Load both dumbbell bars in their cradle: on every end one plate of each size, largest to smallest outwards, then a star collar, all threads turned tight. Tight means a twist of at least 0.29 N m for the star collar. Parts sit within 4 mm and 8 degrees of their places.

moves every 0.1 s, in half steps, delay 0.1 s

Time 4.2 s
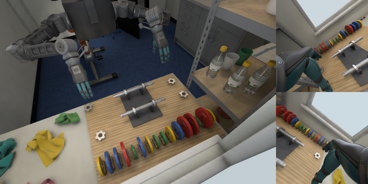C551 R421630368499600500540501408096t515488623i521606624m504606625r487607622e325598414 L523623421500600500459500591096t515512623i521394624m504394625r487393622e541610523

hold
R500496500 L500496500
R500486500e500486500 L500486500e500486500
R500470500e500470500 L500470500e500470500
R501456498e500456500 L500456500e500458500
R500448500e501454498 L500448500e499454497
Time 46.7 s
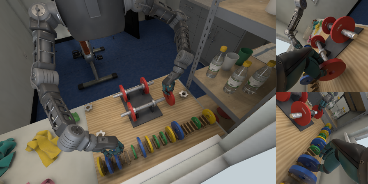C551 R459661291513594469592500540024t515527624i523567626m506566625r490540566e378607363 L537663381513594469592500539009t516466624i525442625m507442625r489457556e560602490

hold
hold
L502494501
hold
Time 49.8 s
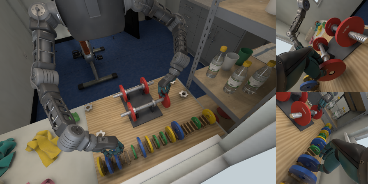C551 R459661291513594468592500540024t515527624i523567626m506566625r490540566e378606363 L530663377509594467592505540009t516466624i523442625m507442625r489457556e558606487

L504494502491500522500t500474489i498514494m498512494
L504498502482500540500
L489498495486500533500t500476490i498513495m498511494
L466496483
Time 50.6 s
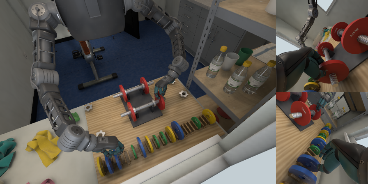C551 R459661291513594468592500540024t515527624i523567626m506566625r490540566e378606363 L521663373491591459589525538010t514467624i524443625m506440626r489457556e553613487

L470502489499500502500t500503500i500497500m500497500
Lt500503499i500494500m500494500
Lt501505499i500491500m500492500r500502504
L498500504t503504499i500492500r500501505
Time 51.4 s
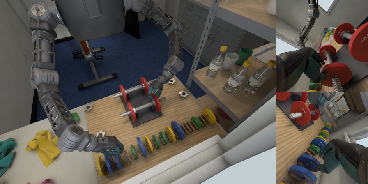C551 R459661291514594468592500540024t515527624i523567626m506566625r490540566e378606363 L514659371491591459589526538029t515476624i524432625m506432626r490459562e553613485

L528452462510502494500t500496500i500502500m500504499r500500501
L539464439511502492500t500498500m500501500r500500501
L553484412513502491500t500494499i500504499m500503499r500500499
L561508396517502488500t499500500i500499500m500499500r500500501
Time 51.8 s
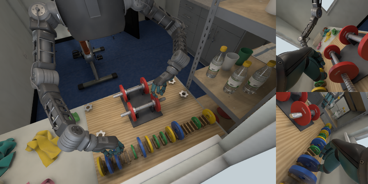C551 R459661291513594468592500540024t515527624i523567626m506566625r490540566e378606363 L520649365495593464590520539024t515473624i524434625m506434625r490460566e556611477

L563524384520502487500i500499500
L562532381518502487500t500502501r500500501
L556536387517500488500
L551534398515500487500
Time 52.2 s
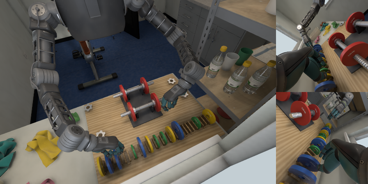C551 R459661291513594468592500540024t515527624i523567626m506566625r490540566e378606363 L533653343501597477591508540024t515473624i524434625m506434625r490460566e552612450

L538526423509500491500
L529518447503500495500
L517512475
L508506488
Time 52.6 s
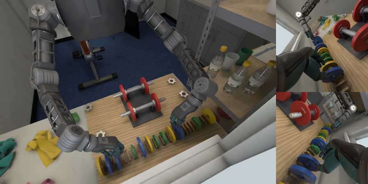C551 R459661291513594468592500540024t515527624i523567626m506566625r490540566e378606363 L542658327506599484592501540024t515473625i524434625m506433625r490460566e545606428

hold
L501502498
hold
hold
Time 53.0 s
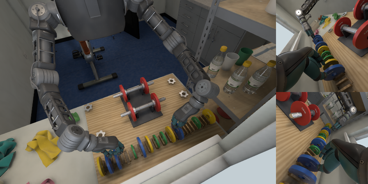C551 R459661291514594468592500540024t515527624i523567626m506566625r490540566e378606363 L543659326507598484592500540024t515473625i524434625m506433625r490460566e544605426

hold
hold
hold
L499500502
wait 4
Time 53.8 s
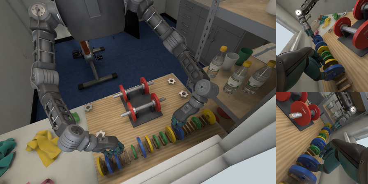C551 R459661291514594468592500540024t515527624i523567626m506566625r490540566e378606363 L543659326507598484592500540024t515473625i524434625m506433625r490460566e544606426

Le485514495
Le472524493
Le465528489
Le465524489
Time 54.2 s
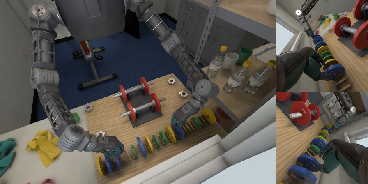C551 R459661291513594468592500540024t515527624i523567626m506566625r490540566e378606363 L543659326506598484592501540024t515473625i524434625m506433625r490460566e541608426

L500500500e466522487
Le464520487
Le463516484
Le467512486
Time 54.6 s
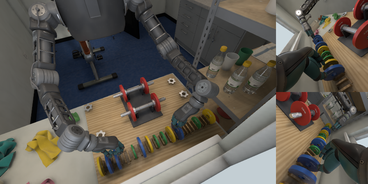C551 R459661291514594468592500540024t515527624i523567626m506566625r490540566e378606363 L543659326506598484592501540024t515473625i524434625m506433625r490460566e534613423

hold
hold
hold
R500510500 L501510498
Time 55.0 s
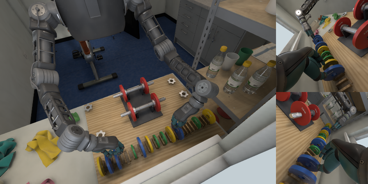C551 R459661291514594468592500540024t515527624i523567626m506566625r490540566e378606363 L543659326507598484592500540024t515473625i524434625m506433625r490460566e530614422

R500522500 L499522497
R502536501 L499536497
R502540501t500505500i500494500m500495500 L498542499t500494500i500504500m500505500
R500538500 L500538500
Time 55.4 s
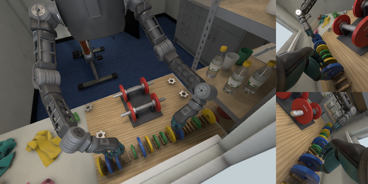C551 R460666291514594468592500540024t515527624i523566626m506566625r490540566e380607364 L543664325507598484592500540023t515472625i524434625m506434625r490460566e529614421

R500528500i500494500m500495500 L500528500t500494500i500504500m500505500
R500516500t500504500i500494500m500495500 L500514500t500495500i500504500m500505500
Ri500494500m500495500 Lt500495500i500504500m500505500
Rt500504500i500493499m500494499 Lt500495500i500504500m500501500
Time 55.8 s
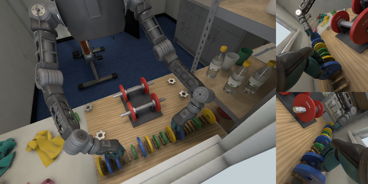C551 R460671291514594468592500540012t515532624i524559626m506560626r490540566e382608365 L543669325507598484592500540011t515466625i524439625m506439625r490460566e528614421

Rt500501500i500497499m500499499 Lt500500499m500499499
Rt501510497i499494498m500496498r500500499 Lt501490497i499503499m500505498r500500499
Rt502520492i498491496m499493496r500500497 Lt502481493i498508497m499511496r500500497
Rt503525490i497487495m499489495 Lt503474489i498511495m499513494
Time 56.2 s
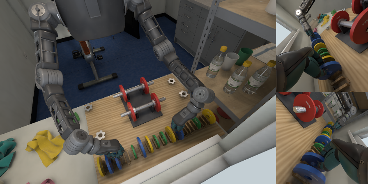C551 R459671291514594468592500540008t515534624i524557626m507557625r490540566e382608365 L543669325507598484592500540008t515464625i524441625m506440625r490460566e528614421

Rr500500497 Lr500500497
R500496500i497486495r500500497 L500498500i498511496m500513494r500500497
R500490500 L500490500r500500497
R500472500i497486494r500500497 L500472500r500500497
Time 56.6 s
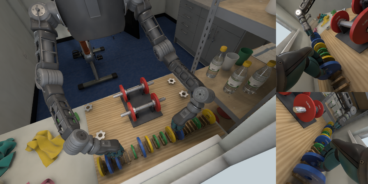C551 R459671291513594469592500540006t515535624i524556626m506556625r490540561e382608365 L543669326507598484592500540006t515462624i523441625m507441625r490460562e528614421

R501452498500500500500 L501452498
R503442499t502524490r500501497 L502444496t502476490r500499497
R499442506 L502448505
R495452529 L501464530
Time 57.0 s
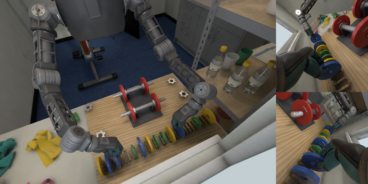C551 R459664292513594469592500540006t515534624i524556626m506556625r490541559e379607364 L543662326507598484592500540006t516463624i523441625m507441625r490459559e529614422

R489460553r500501498 L500476558r500499498
R484464581502500501500 L502486586504500502500
R479466599505500503500e418520526 L504486605505500503500e504552587
R479470608508500502500e419516529 L503486615505500503500
